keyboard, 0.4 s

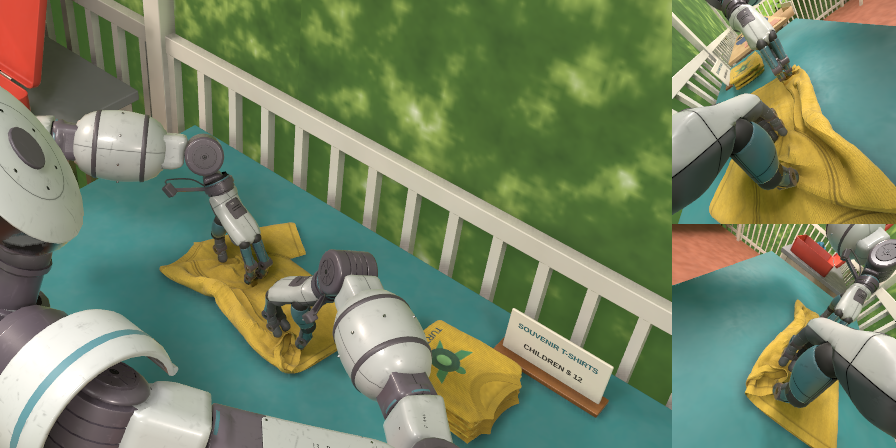R -4 1361 1216, 2 100 -3, -76 4 65, 32, tips 22 32 153, 30 84 154, 6 84 154. L -125 1383 1426, 0 100 -1, -76 0 65, 66, tips 21 -15 153, 30 -100 155, 6 -102 155. Base. Camera 1414, 4 66 75, 100 -6 0

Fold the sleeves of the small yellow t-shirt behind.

R> f14 i1 j1 L> a1 f4 s2
